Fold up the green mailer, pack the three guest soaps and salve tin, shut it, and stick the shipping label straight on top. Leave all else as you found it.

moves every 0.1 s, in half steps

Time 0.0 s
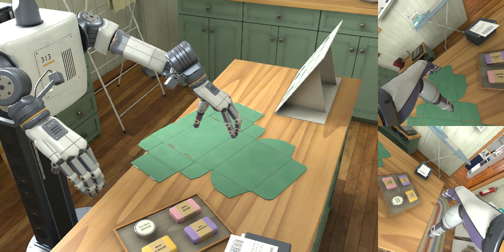C533 R440632406500600500589500455096t515488623i521606624m504606625r487607622l472604602e336574413 L516658485500600500411500545096t515512623i521394624m504394625r487393622l472396602e488650569

hold
R500496500 L500496500
R500486500e500486500 L500486500e500486500
R500470500e500470500 L500470500e500470500
R500456500e500456500 L500456500e500456500
R500444500e499450502 L500444500e501450498
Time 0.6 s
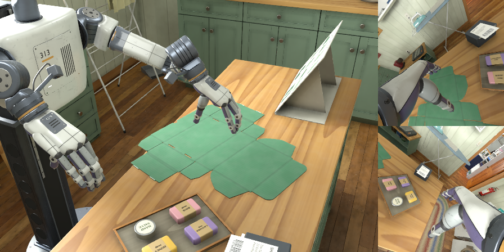C533 R440627406500600500589500455096t515488623i521606624m504606625r487607622l472604602e335570413 L516653485500600500411500545096t515512623i521394624m504394625r487393622l472396602e488645569

R500444500e499450502 L500444500e501448498
R500446500e499452502 L500446500e501450498
R500456500e500456500 L500456500e500454500
R500456500e500456500 L500456500e500456500
R500456500e500456500 L500456500e500456500
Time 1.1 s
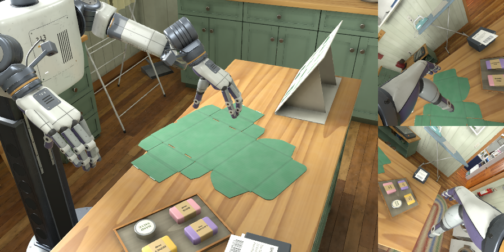C533 R440616406500600500589500455096t515488623i521606624m504606625r487607622l472604602e335558414 L516641485500600500411500545096t515512623i521394624m504394625r487393622l472396602e488633568

R500454500e500454500 L500454500e500454500
R500454500e500454500 L500454500e500454500
R500454500e500454500 L500454500e500454500
R500458500e500456500 L500458500e500456500
R500458500e500456500 L500456500e500456500
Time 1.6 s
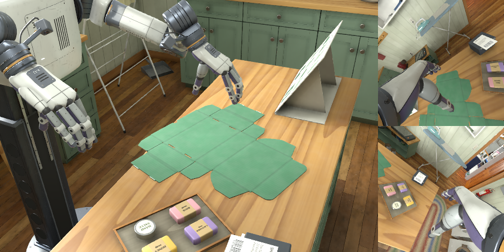C533 R440604406500600500589500455096t515488623i521606624m504606625r487607622l472604602e335547414 L516629485500600500411500545096t515512623i521394624m504394625r487393622l472396602e488622568

R500462500e501458498 L500462500e499460502
R500472500e501462496 L500472500e497466503
hold
hold
hold
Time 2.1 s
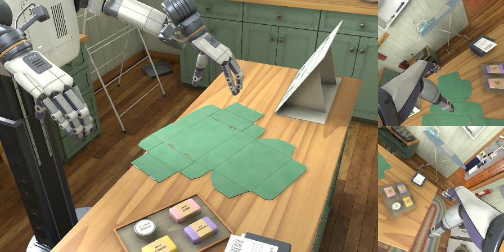C533 R440598406500600500589500455096t515488623i521606624m504606625r487607622l472604602e336540413 L516624485500600500411500545096t515512623i521394624m504394625r487393622l472396602e487616569

hold
hold
hold
B500504500
B500515500
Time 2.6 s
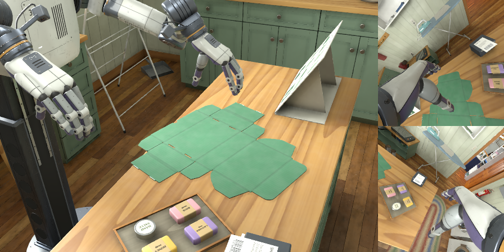C533 R440598406500600500589500455096t515488623i521606624m504606625r487607622l472604602e336540414 L516624485500600500411500545096t515512623i521394624m504394625r487393622l472396602e488616569

B500531500
B500546500
B500555500
B500560500
B500562500
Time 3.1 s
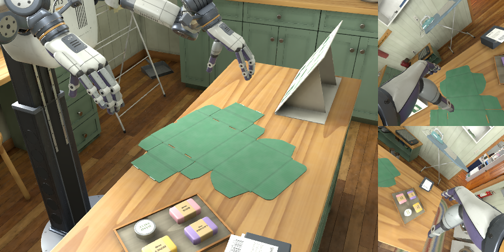C533 R452598430500600500589500455096t515488623i521606624m504606625r487607622l472604602e346540434 L528624509500600500411500545096t515512623i521394624m504394625r487393622l472396602e498616589

B500557500
B500548500
B500535500
B500519500
hold
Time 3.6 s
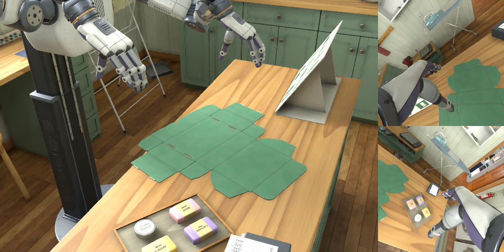C533 R461598448500600499589500455096t515488623i521606624m504606625r487607622l472604602e356540454 L537624527500600499411500545096t515512623i521394624m504394625r487393622l472396602e508616609

hold
hold
hold
hold
hold
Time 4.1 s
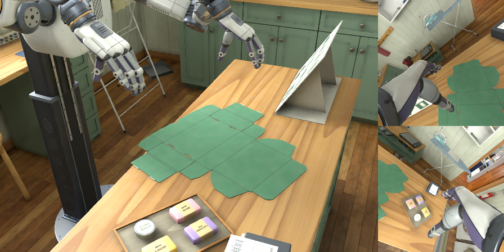C533 R460598446500600500589500455096t515488623i521606624m504606625r487607622l472604602e356540453 L536624525500600500411500545096t515512623i521394624m504394625r487393622l472396602e508616609

hold
hold
hold
hold
hold
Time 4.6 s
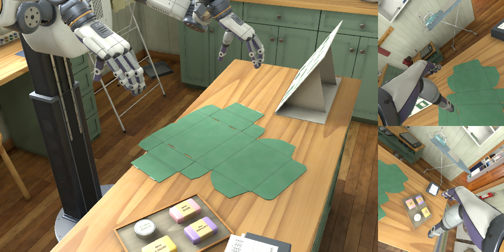C533 R460598446500600500589500455096t515488623i521606624m504606625r487607622l472604602e356540453 L536624525500600500411500545096t515512623i521394624m504394625r487393622l472396602e508616609

Lt500486502i501490496m500514501r500509501l500510505
Lt499478502i502493497m500518501r499518503l497513506
Lt499463502i503493497m499516502r497518503l496516507
Lt501459497i502493496m499518498r497518501l497517505
Lt504458489m500518497r499518499l498517504
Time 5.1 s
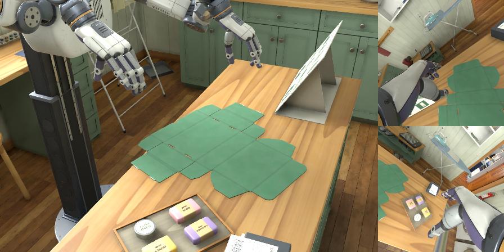C533 R460598446500600500589500455096t515488623i521606624m504606625r487607622l472604602e356540453 L536624525500600500411500545051t515468625i524386621m503419626r485417624l468417611e508616609

Lt507460482i501493496m501517496r501518498l500517502
Lt508464477i501493496m501516495r502517497l503516501
Lt507471474i501493496m501516494r502517495l505515499
Lt505479478i501493496m501515493r502516494l506514498
Lt503489486i500493495m501514491r502515493l506514497
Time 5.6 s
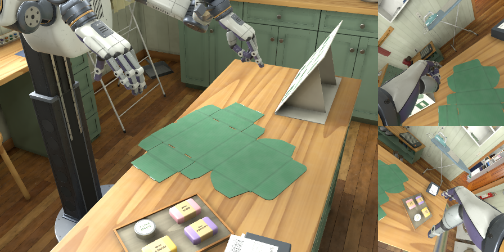C533 R460598446500600500589500455096t515488623i521606624m504606625r487607622l472604602e356540453 L536624525500600500411500545000t525419591i525379617m505445617r487445618l473442611e508616609

Li500493495m500513490r502515492l506514496
Li500493495m500512490r502514491l505514495
Lt504500500i501493495m500511489r502513490l505513494
Rt500514502i501510496m500486501r500491501l500490505 Lt505500500i501493495m500510488r502512489l504511494
Rt499522503i502507497m500482501r499482503l497487506 Lt505500499i501494495m500509488r502511488l506507495
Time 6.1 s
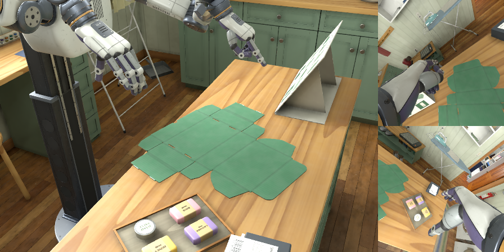C533 R460598446500600500589500455094t515496625i522610622m504598626r487601622l472599605e356540453 L536624525500600500411500545000t531417588i525371612m505464598r491467602l475460605e508616609

Rt499537502i503507497m499484502r497481503l496484507 Lt505501499i501494495m500508488r501510488l507506495
Rt501541497i502507496m499482498r497481501l497483505 Lt504501499i501494495m500507488r501509487l507505495
Rt504543489m500482497r499482499l498483504 Lt497501501i501494495m500504489r501506489l505503496
Rt507541483i501507496m501483496r501482498l500483502 Lt494500501i500494494m500502491r500503492l504501497
Rt508536477i501507496m501484495r502483496l503484501 Li500494494m500500493r500500494l504501496
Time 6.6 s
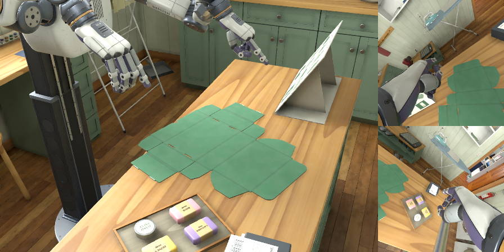C533 R460598446500600500589500455020t519558614i524616620m504570623r485570623l468572612e356540453 L536624525500600500411500545000t530417587i526365606m505472581r492477585l481467598e508616609

Rt508530473i501507496m501484494r502483495l505485499 Lt496499500i500494494m500499494r500499495l504501496
Rt506520478i501507496m501485493r502484494l506486498 Lt497499500i501494494m500498495r500499495l504501496
Rt503511486i500507496m501486492r502485493l506486497 Li501495494m500497496r500499495l504501496
Rt501504494i500507496m500487491r502485492l506486496 Li501495494m500497496r500499495l504501496
Ri500507495m500487490r502486491l505486495 Lm500497496r500498495l504501495
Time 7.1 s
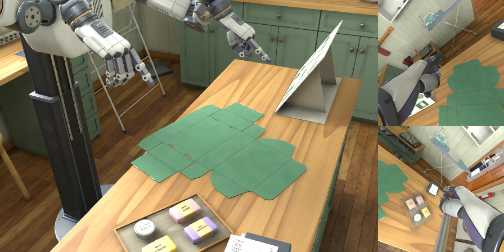C533 R460598446500600500589500455000t527584588i525624615m505549612r488547614l476551609e356540453 L536624525500600500411500545000t526416587i527358599m505468574r492475577l483469593e508616609

Rt504499499i501506495m501489489r502487490l505487494 Li500496495m500497496r499498495l504501495
Ri501506495m501490489r502488489l504489494 Li500499498m500497496r499498495l504501495
R499500497t505500499i501507493m500491488r502489488l506493495 Lm500497496r499498495l504501495
R494504492500502500500t505500498i501509491m500492487r501490488l507494495 Lm500497496r500497496l504501495
R490508481503506499500i501510490m500493487r501492487l507495495 Li500497496m500496496r500497496l504501495
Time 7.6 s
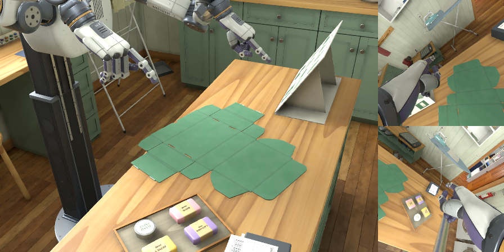C533 R460599445500600500589500454000t534584586i526637603m506531591r491526594l478535601e355541453 L536624525500600500411500545000t526416587i527357598m505463566r492471568l484471587e508616609

R483514471504508499500t497499502i501508492m500496489r501495490l505497496e483532490 Lm500496497r499497496l503501495
R476520460504510499500t494500502m500498491r500498492l504499497e478546486 Lr499497496l503501495
R470528453506512500500m500500494r500500494l504499497e474556482 Li501498498r499497496l503500495
R469536451508514501500t496501500m500501494r500500494l504499496e473564482 Lr499497497l502500495
R467546450511516500500t497501500m500502495r500501494e473576482 Li500500499r499496497l502500495
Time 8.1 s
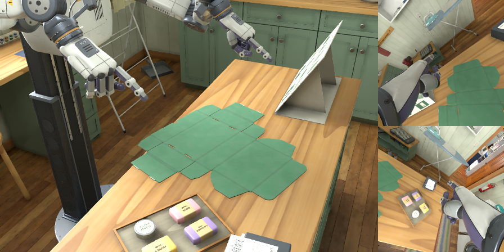C533 R454605435501600506584502446000t528584587i527643597m506529578r492523581l482532596e350552450 L536624525500600500411500545000t526416587i527354594m505459564r490466561l484472580e508615609

R466560454512516502500m500502495r500501495l504499496e474588482 Li500502502r499496497l501500495
R469574457516516504500t499500500m500503496r500501495l504499496e483600481 Ll501500495
R474588465517514506500m500503496r500502495l504499496e489608483 Ll501500495
R481600476518510509500m500503496r500502495l504499496e504616484 Ll501500495
R489612490517506512500m500503496r499502495l504499496e517622487 Ll501500495
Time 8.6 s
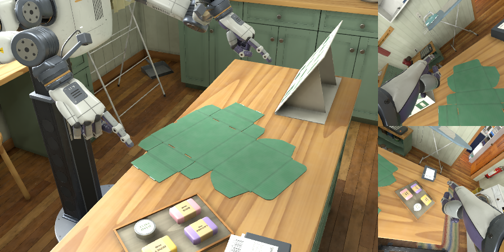C533 R447625428498598519577514438000t526584587i527643597m506534571r492526572l483530591e346576446 L536624525500600500411500545000t526416587i527356596m505459564r490462558l483473573e508616609

R498622506518500515500m500503496r499502495l504499496 Ll501499495
R513624524517496517500m500503496r499502496l503499496 Ll501499496
R526626541517490519500m500504496r500503496l503500496 Ll500499496
R540618559514486520500m500504497r500503496l503500496 Ll500498496
R552610574512480519500m500503498r499503496l503499495 Ll500498496
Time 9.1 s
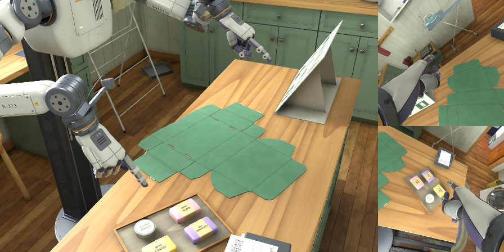C533 R452654437482593533577534446000t526584587i527643597m506540564r491531565l484529586e357606445 L536624525500600500411500545000t526416587i527356596m505459564r490462558l482471566e508616609

R560598587510478519500r499503497l503499495 Ll500498496
R566586596508474518500r499503497l502499495 Ll500498496
R569570603506472519500r499504497l502500495 Ll500498496
R573556605502468518500r499504497l501500495 Ll500498496
R569540603498468516500l501500495 Ll500498497
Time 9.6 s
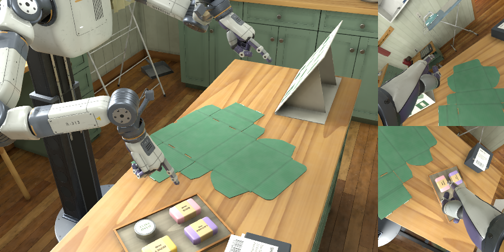C533 R465671457463587532581547465000t526584587i527643597m506540564r490536559l484528580e381626451 L536624525500600500411500545000t526416587i527356596m505459564r490462558l481468561e508616609

R566528600495468513500l501500495e601544538 Ll500497497
R558518593494472511500l500500495e592534539 Ll500497497
R552510587492474510500l500500495e586526539 Ll500497497
R546504574493476508500l501500495 Ll500497497
R539500563494478506500l501501495
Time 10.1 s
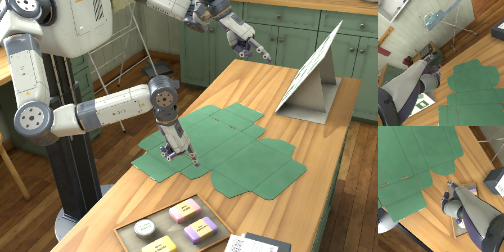C533 R479675479448584517582554482000t526584587i527643597m506540564r490538558l483528573e403633460 L536624525500600500411500545000t526416587i527356596m505459564r490462558l479464556e508616609

R531498551494482504500l501501495 Ll500498498
R522496540494486504500l501501496 Ll500499499
R514496526495492502500l500501496
R507498515l500502496
Rl500502496
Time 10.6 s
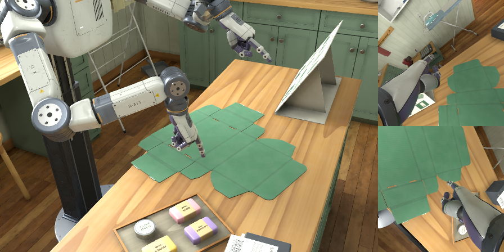C533 R484674487445583508582556488000t526584587i527643597m506540564r490538558l482530566e412634464 L536624525500600500411500545000t526416587i527356596m505459564r490462558l479462555e508616609

Rl500502496
Rl500502496
R500500500l500502496
Rl500502496 L501502503
R500504500500498500500l500503497 L511530523506504508500
R500510500l500503497 L524566551514510520500
R500516500l500503497 L536592572520514528500
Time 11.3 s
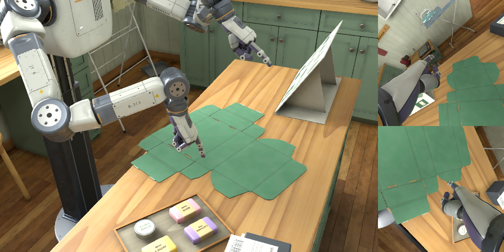C533 R484675487445583508582556489000t526584587i527643597m506540564r490538559l480534559e412634464 L537627527497600502411496546000t526416587i527356596m505459564r490462558l479462555e507617612

R502516501l500503497 L538598577519516530500
R502516501l500503497 L536598577519516530500
R500516500l500502498 L534600576520514528500
R498518499 L532600571518514528500
R500520500 L530606566517512525500
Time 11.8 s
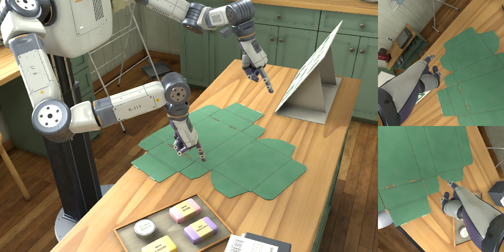C533 R484679487445583508582556489000t526584587i527643597m506540564r490538559l479538555e412635465 L545653548472593522424464554000t526416587i527356596m505459564r490462558l479462555e506622622

R500522500 L528612559515512522500
R502522501 L524618551514510520500
R500524500 L520620545513510517500
R500524500 L517618540512508515500
R500518500 L513584528507506509500
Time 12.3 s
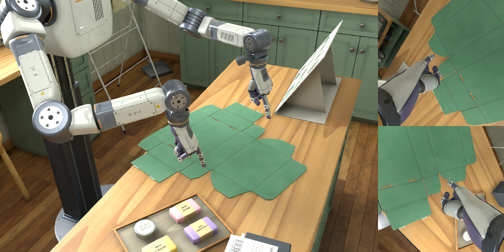C533 R484684487444583508582556489000t526584587i527643597m506540564r490538559l479538555e411637466 L550680561459584536436446555000t526416587i527356596m505459564r490462558l479462555e503627621

R500508500 L506542513
hold
hold
L499498502
R500512500 L500512500
